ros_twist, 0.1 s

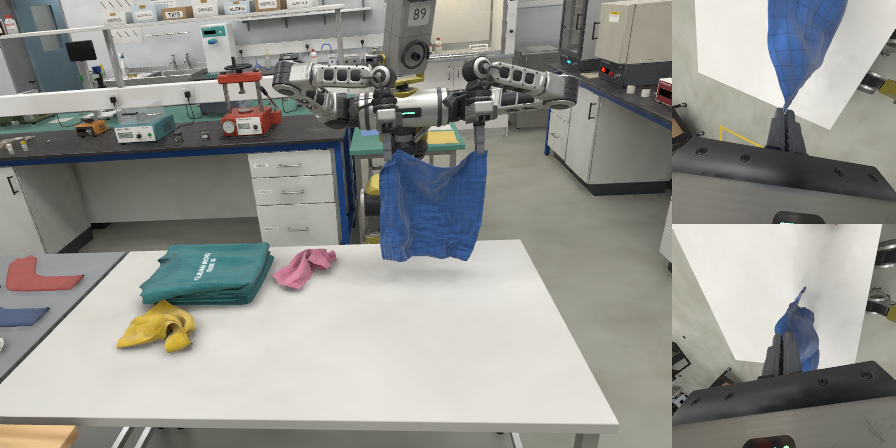R 433 -45 1166, 30 3 -95, -95 -9 -30, 2. L 409 200 1166, 30 3 -95, -95 -10 -30, 2. Base. Camera 1708 -7 1571, -90 -14 -42, -11 99 -8

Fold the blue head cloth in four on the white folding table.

right_twist: {linear: {x: -0.061, y: 0.098, z: -0.008}, angular: {x: 0.01, y: -0.08, z: 0.19}}
right_gripper: {position: 0.003}
left_twist: {linear: {x: -0.101, y: 0.095, z: 0.001}, angular: {x: 0.01, y: -0.05, z: 0.11}}
left_gripper: {position: 0.000}
cmd_vel: {linear: {x: 0.000, y: 0.000}, angular: {z: 0.00}}
